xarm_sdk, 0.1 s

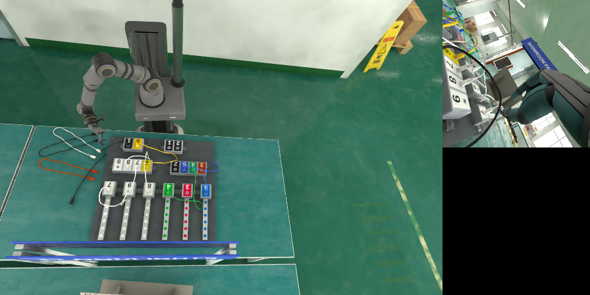R 361 -260 141, 75 8 -66, 54 51 67, 12, tips 13 22 104, 13 57 106, 5 37 62. Base. Camera 1035 86 1366, -44 20 -88, 14 98 15
arm.set_servo_cartesian([361.2, -259.5, 141.3, 134.7, 19.8, 114.5])
arm.set_gripper_position(126)
arm.move_thumb(12.5, 22.3, 104.1)
arm.move_index(12.5, 56.8, 105.6)
arm.move_middle(5.4, 36.8, 62.2)
base.move(0.0, 0.0, 0.0)

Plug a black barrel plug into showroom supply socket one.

arm.set_servo_cartesian([378.8, -274.5, 141.2, 132.1, 11.4, 106.3])
arm.set_gripper_position(125)
arm.move_thumb(12.7, 22.4, 104.2)
arm.move_index(12.5, 57.4, 104.9)
arm.move_middle(5.2, 36.2, 61.8)
base.move(0.1, 0.1, 0.0)
